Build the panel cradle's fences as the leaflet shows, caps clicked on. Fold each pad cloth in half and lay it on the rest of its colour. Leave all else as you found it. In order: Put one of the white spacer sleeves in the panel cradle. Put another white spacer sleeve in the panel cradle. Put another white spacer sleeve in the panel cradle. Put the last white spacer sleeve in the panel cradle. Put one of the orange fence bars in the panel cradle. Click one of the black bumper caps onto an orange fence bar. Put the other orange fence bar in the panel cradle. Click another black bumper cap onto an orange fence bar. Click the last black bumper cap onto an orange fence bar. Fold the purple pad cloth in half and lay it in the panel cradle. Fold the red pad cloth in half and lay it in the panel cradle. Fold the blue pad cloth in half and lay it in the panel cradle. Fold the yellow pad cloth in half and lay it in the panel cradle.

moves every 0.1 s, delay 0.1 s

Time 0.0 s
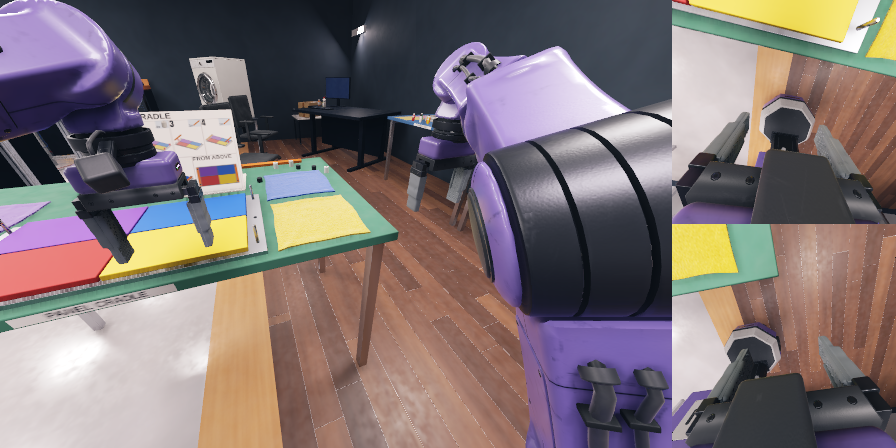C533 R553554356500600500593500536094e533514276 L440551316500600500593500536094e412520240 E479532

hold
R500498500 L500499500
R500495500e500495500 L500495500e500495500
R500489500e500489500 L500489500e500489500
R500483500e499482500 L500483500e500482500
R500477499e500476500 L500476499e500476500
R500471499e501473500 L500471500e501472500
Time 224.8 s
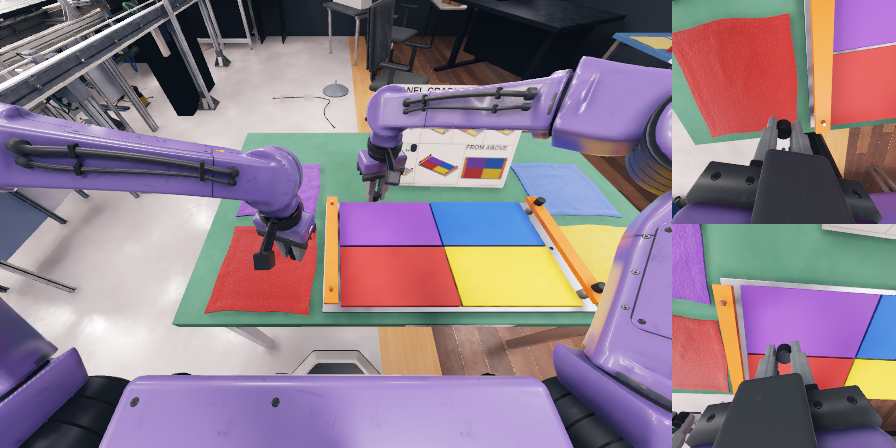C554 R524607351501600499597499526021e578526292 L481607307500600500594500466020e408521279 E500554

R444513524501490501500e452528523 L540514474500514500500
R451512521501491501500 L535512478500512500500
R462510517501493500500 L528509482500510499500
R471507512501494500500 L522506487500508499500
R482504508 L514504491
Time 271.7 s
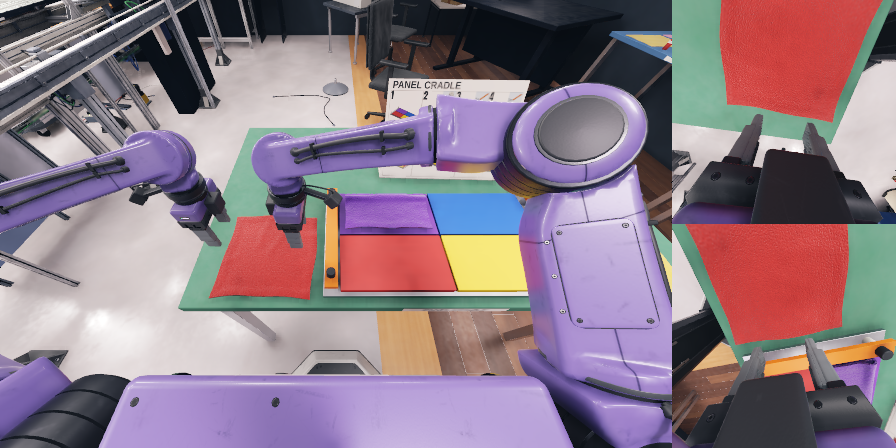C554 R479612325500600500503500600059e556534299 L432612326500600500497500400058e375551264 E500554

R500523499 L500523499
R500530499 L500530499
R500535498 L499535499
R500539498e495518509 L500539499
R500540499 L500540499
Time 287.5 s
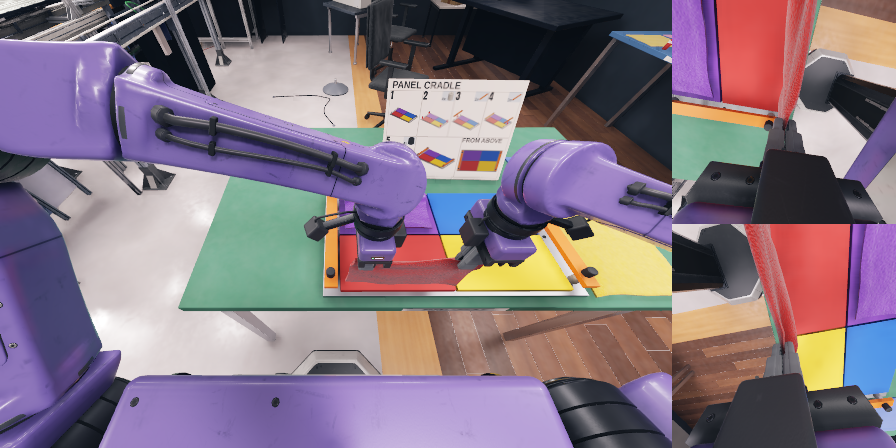C554 R563598299500600500501500600005e632554252 L516599299500600500500500400006e438516285 E500554

hold
hold
hold
hold
hold
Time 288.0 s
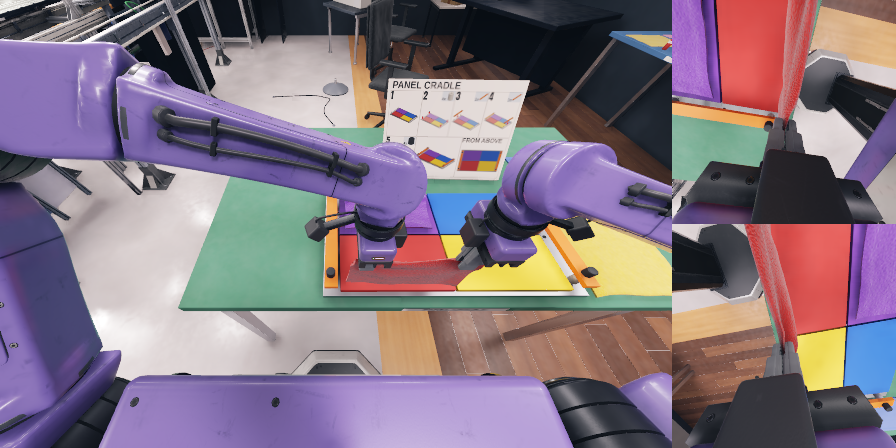C554 R563598299500600500501500600005e632554252 L516599299500600500500500400006e438516285 E500554

hold
hold
R500503500499500500500 L500502500499499500500
R500506500 L500505501498499500500
R501510501497499500500 L500510501497499500500
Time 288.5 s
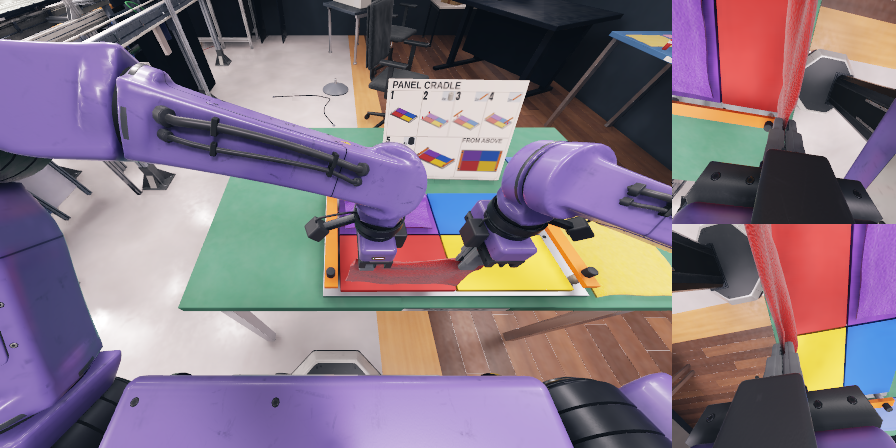C554 R563599299500600499501501600005e632554252 L516599299500600500500500400006e438516285 E500554

R501513502497499500500 L500513502496500500500
R501515503495499500500 L500516503495500500500
R501517504494500500500 L500517504493500500500
R500517506493500500500 L499517506492500500500
R500517508492500500500 L499516508492500500500
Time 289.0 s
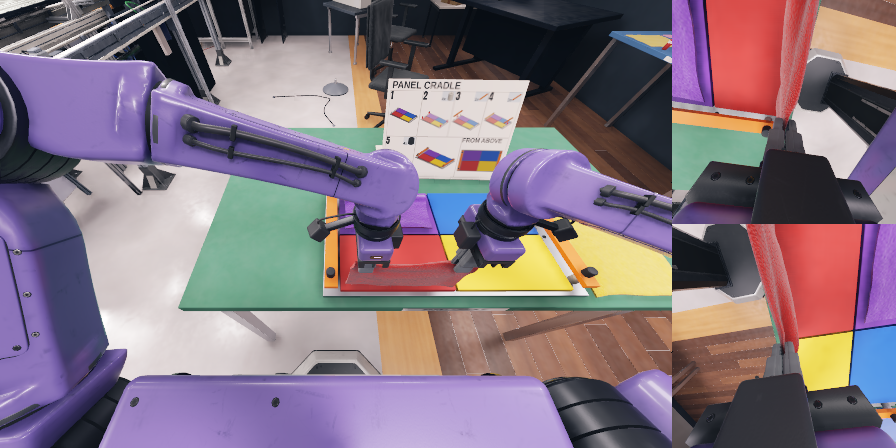C554 R563603299500600495500505600005e631554254 L516604300500600494500494400006e439519288 E500554

R500515510492500500500 L500515510492500500500
R500514511491500500500 L500514511492500500500
R500513512491500500500 L500513513492500500500e500520517
R500513513492500500500 L500513514492500499500
R500513515492500500500 L499513515492500500500
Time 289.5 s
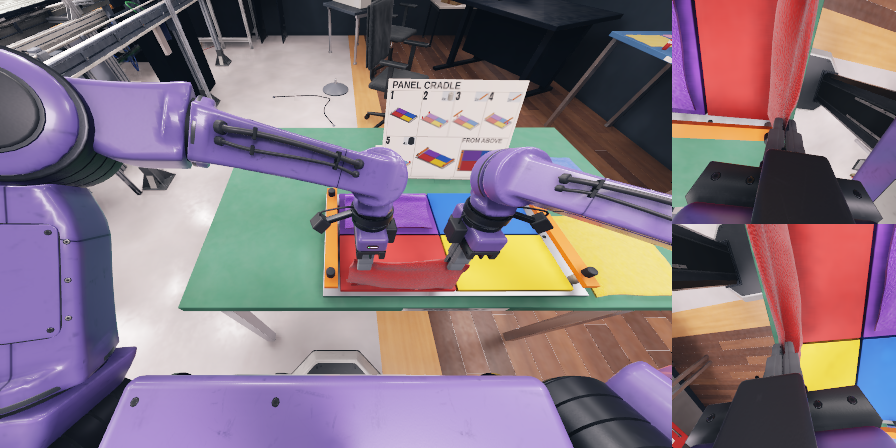C554 R563609303500599483500517599005e629551260 L516609303500599483500483401006e440525294 E500554

R500512516492500500500 L499512515492500500500
R500512516492500500500 L499512515492500500500
R500512516492500500500 L500512515491500500500
R499512515492500500500e488499523 L500512515491500500500
R499512515492500500500 L500512515491500500500
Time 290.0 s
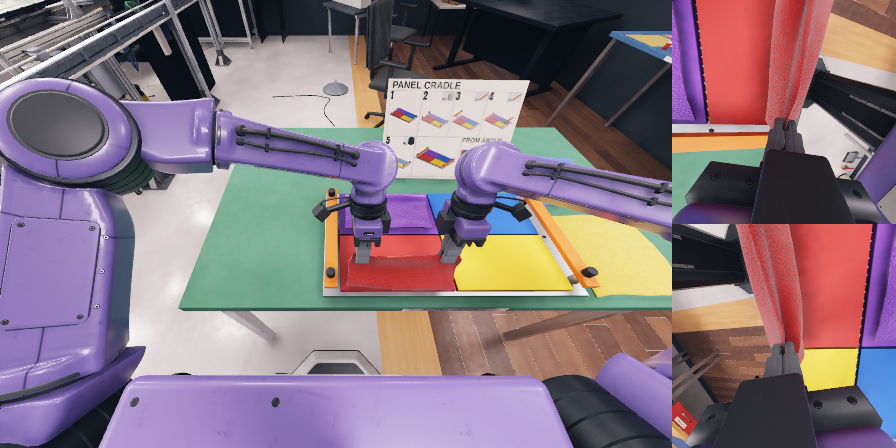C554 R563615309500596472500528596005e625548268 L516615310500596472500472404006e441533300 E500554

R500513515491500500500 L500513515492500500500
R500514514491500500500 L499514515492500500500
R500514514491500500500 L500514514492500500500
R500514514492500500500 L500514515492500500500
R500513515492500500500 L500514514492500500500
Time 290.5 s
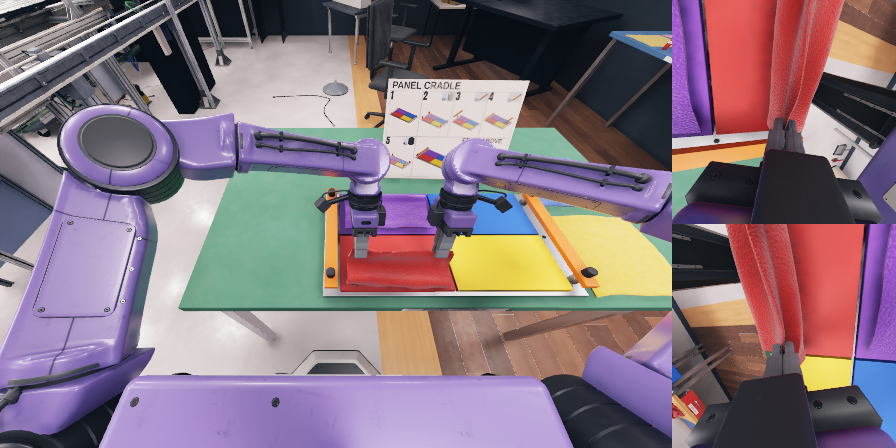C554 R563620315500592461500539592005e620548277 L516620315500592461500461408006e443541304 E500554

R500513515492500500500 L499514515492500500500
R500513515492500500500 L499513515492500500500
R500514515492500500500 L499513516492500500500
R500513516492500500500 L500513516492500500500
R500513517492500500500 L500513516493500500500
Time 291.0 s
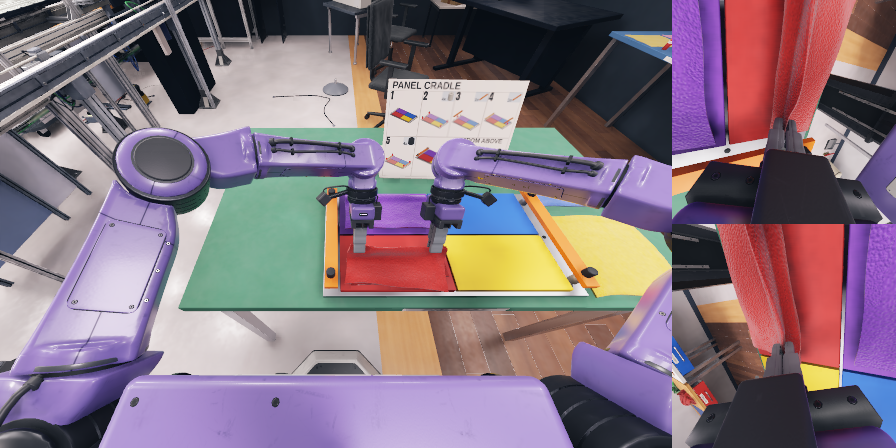C554 R563625321500587451500549587005e613549285 L516625321500587451500451413006e447549307 E500554

R500511516493500500500 L500511516494500500500
R500510514495500500500 L500509514495500500500
R500507512496500500500 L500507512496500500500
R500505509 L500505508497500500500
L500503505
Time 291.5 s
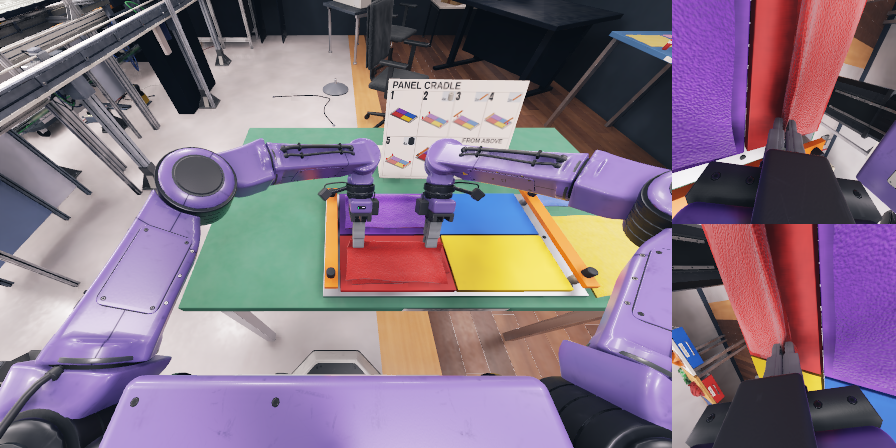C554 R563629326500583445500555583005e607551292 L516629326500583445500445417006e452557308 E500554

hold
L500501501
R500501500
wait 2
R500498498 L500498498
R500496496501500500500 L500495496501500500500
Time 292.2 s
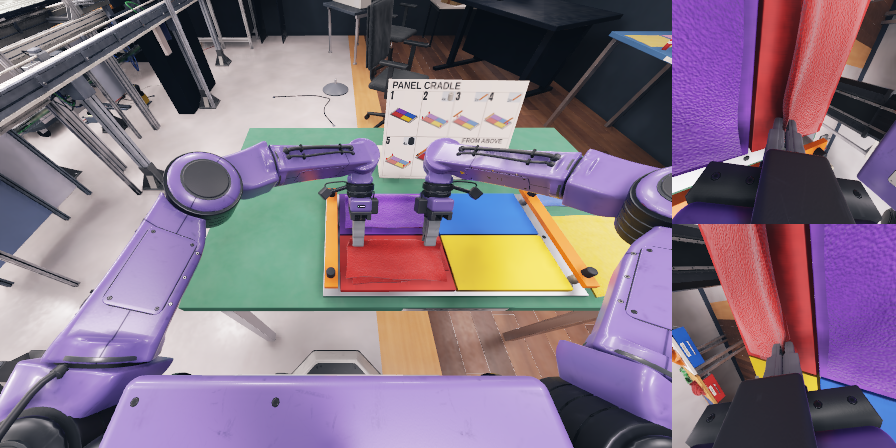C554 R563629328500583444500556583005e606552293 L516630328500583444500444417006e454559309 E500554

R500492492502500500500 L500491492502500500500
R500489488503499500500 L500488489504500500500
R500485485504499499500e515493484 L500484485505500500500e485481498
R500481482505500499500 L499481483506500500500e483477496
R500479481506500500500 L499479481506500500500
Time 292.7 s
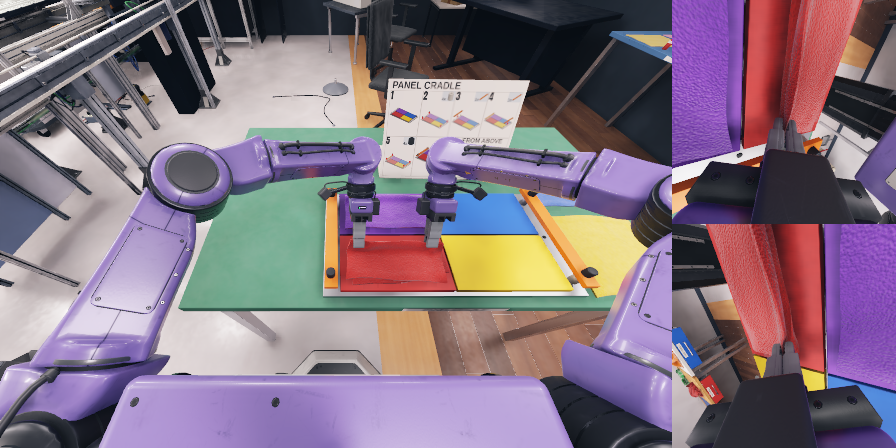C554 R563627325500584446500554584005e608550290 L516627325500584446500446416006e451554308 E500554

R500478480506500500500 L499479480506500500500
R500478480506500500500 L500478480506500500500
R500478480506500500500 L500478480506500500500
R500477481506500500500 L500477480506500500500
R500476481506500500500 L499476481507500500500
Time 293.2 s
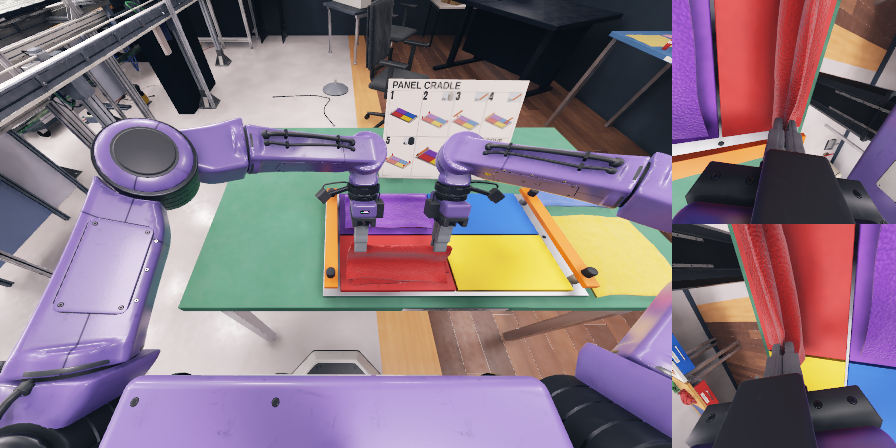C554 R563618317500589454500546589005e615547281 L516618318500589454500454411006e445545306 E500554

R500475482507500500500 L500474481507500500500
R500474482507500500500 L499473482507500500500
R500473482507500500500 L500473482507500500500
R500474482507500500500 L499474482507500500500
R500477482507500499500 L500477481507500500500e492480487
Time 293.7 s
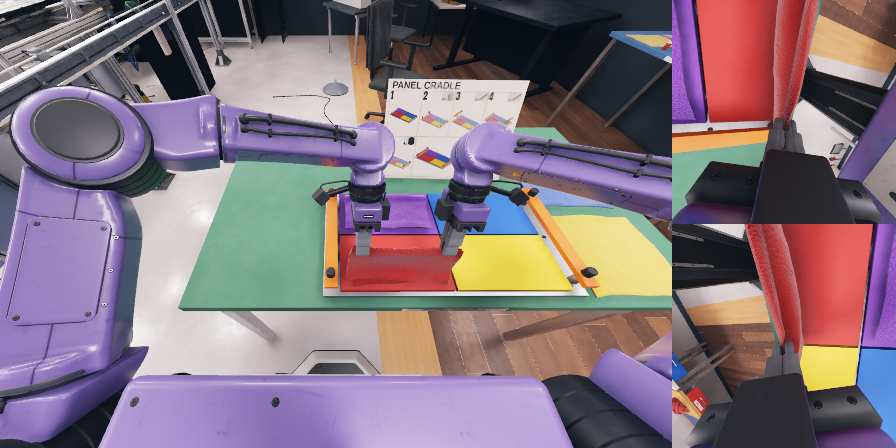C554 R563609310500593462500538593005e621544272 L516609310501593462500462407006e441534301 E500554

R500481480507500499500 L499481480507500500500
R500486476506500500500 L500486476506501500500
R500490472506500500500 L500490472505500500500
R500494470505499500500 L500493470505500501500
R500496471504499500500e513515479 L500496471504500501500
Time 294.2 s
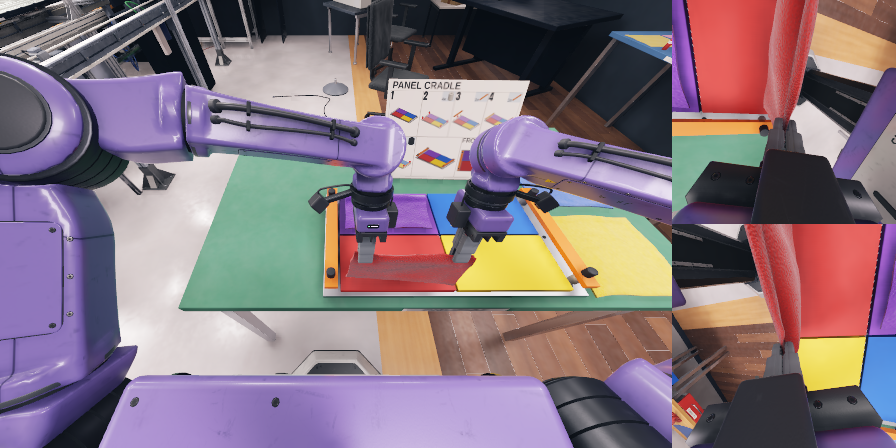C554 R564602302500596470500530596005e626544262 L516602302501596471500471404006e438527295 E500554

R500502478e509514487 L500502478
R500508486500500500500e506512494 L499508486500500500500
R500515494498500500500e503509501 L500515493498500500500
R500520497497500500500 L499520497497500500500
R500521499497500500500 L500521499497500500500
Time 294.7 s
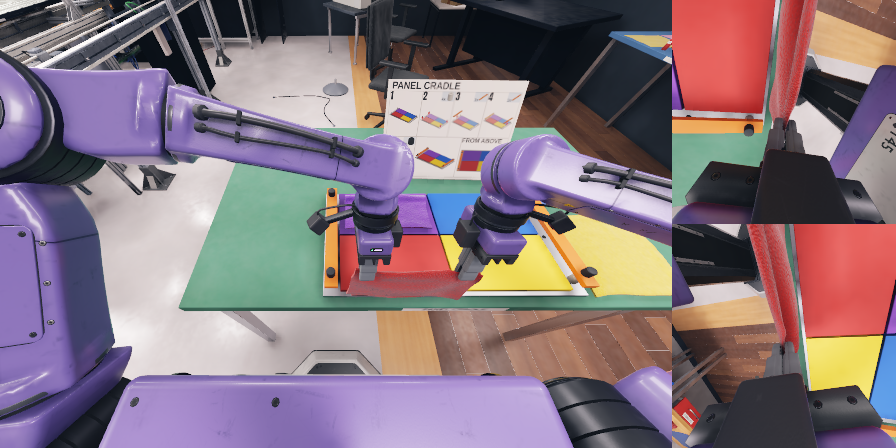C554 R563603294500596473500527596005e629549257 L516603294500596474500474404006e438524293 E500554

R501518499 L500519499497500500500
R500512499 L500513499
hold
hold
hold
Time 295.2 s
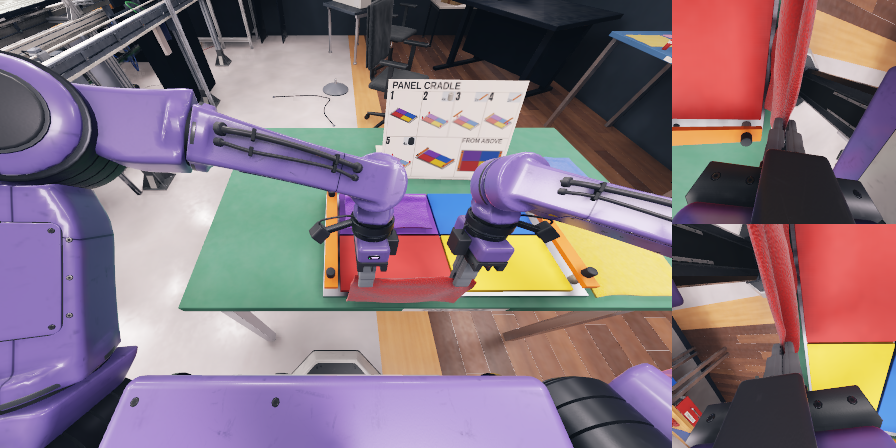C554 R563609294500595470499530595005e629551258 L516609294500595470500470405006e439527295 E500554

hold
hold
R500500500
hold
hold
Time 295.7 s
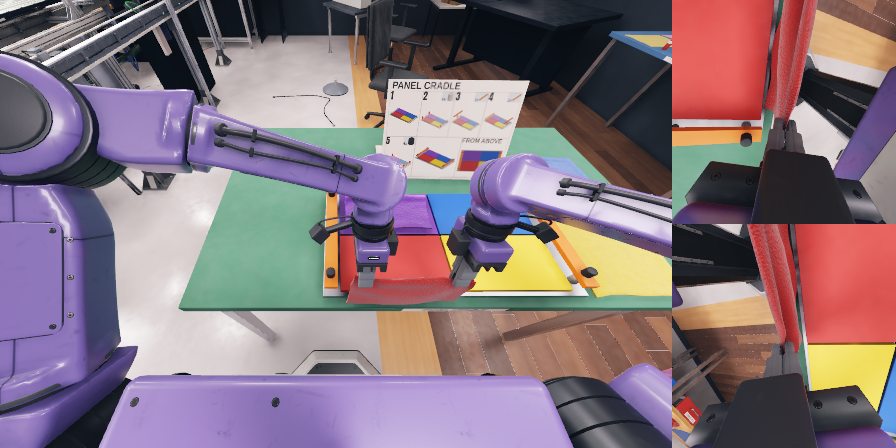C554 R563609294500595470500530595005e629551258 L516609294500595470500470405006e439527295 E500554

hold
R500499499 L500497500
R500497499 L500495499
R500495498 L500491499
R500493498500501499500 L500489498
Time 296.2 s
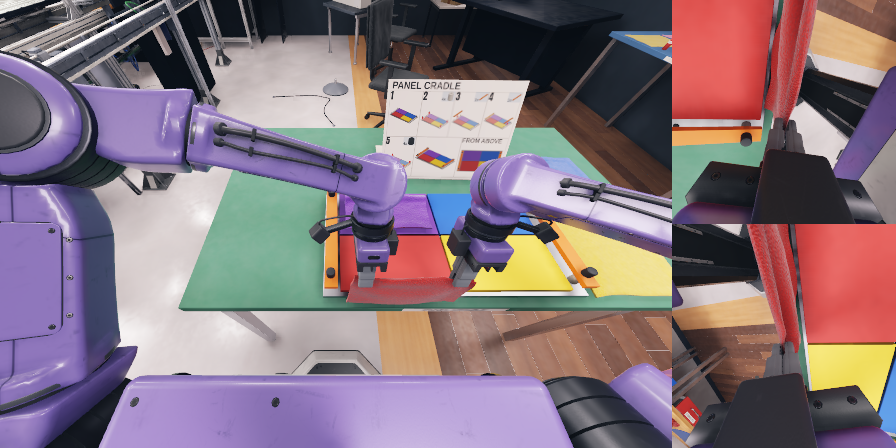C554 R563609293500595470500530595005e629551258 L516609294500595470500470405006e439527295 E500554

L500486499
R500497501499500499500 L500486499
R500500503 L500487499e497498497
R500502506498500500500 L500490500e497499498
R500504508 L500494501500501500500e498501500
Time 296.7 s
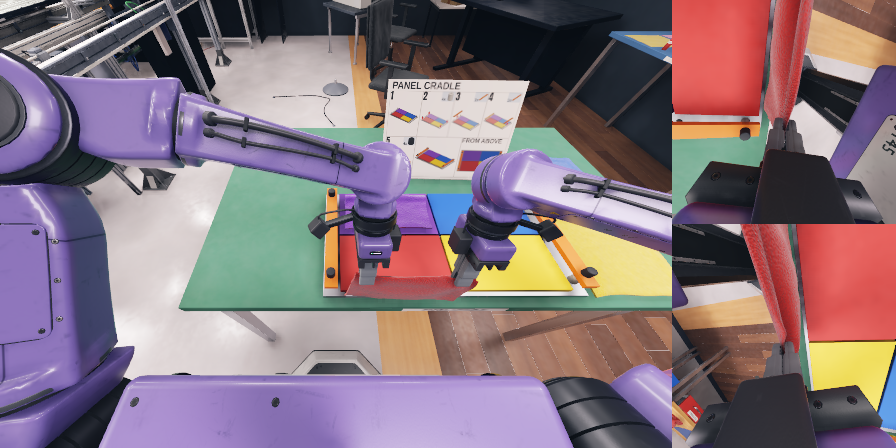C554 R563607293501595469500531595005e629550258 L516604293500595470500470405006e438525294 E500554

R500505510498500500500 L500498503499501500500
R500506512498500500500 L500502505
R500506513 L499505508498500500500
R500506513498500500500 L499507511498500500500
R500506512498500500500 L499508514497500500500
